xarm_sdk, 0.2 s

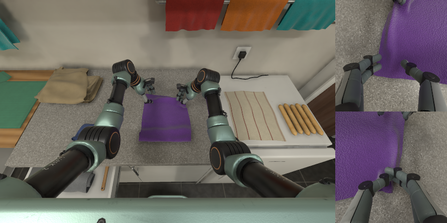R 635 -66 192, 24 42 -87, 96 1 27, 0, tips 0 0 143, 12 -5 143, -12 8 147. L 646 88 195, 13 -39 -91, -99 0 -14, 42, tips 0 30 145, 12 -29 147, -12 -29 146. Base. Head 0 56. Camera 126 0 829, 55 0 -83, 0 -100 0
right.set_servo_cartesian([634.7, -65.6, 191.9, 162.6, -24.0, 97.8])
right.set_gripper_position(0)
right.move_thumb(0.0, -0.2, 143.0)
right.move_index(11.5, -5.4, 142.6)
right.move_middle(-11.5, 8.3, 147.4)
left.set_servo_cartesian([646.4, 88.4, 195.2, -171.2, -23.0, -93.3])
left.set_gripper_position(281)
left.move_thumb(0.0, 29.9, 145.5)
left.move_index(11.5, -29.0, 147.0)
left.move_middle(-11.5, -28.9, 146.4)
base.move(0.0, 0.0, 0.0)
head.move(0.0, 56.1)

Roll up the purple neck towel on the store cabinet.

right.set_servo_cartesian([634.6, -65.6, 192.0, 162.6, -24.0, 97.8])
right.move_thumb(0.0, 23.5, 125.8)
right.move_index(11.5, -19.1, 133.8)
right.move_middle(-11.5, -17.9, 133.3)
left.set_servo_cartesian([646.7, 88.5, 194.9, -171.3, -22.9, -93.2])
left.set_gripper_position(280)
left.move_thumb(0.0, 30.5, 145.7)
left.move_index(11.5, -28.8, 147.0)
left.move_middle(-11.5, -29.0, 146.4)
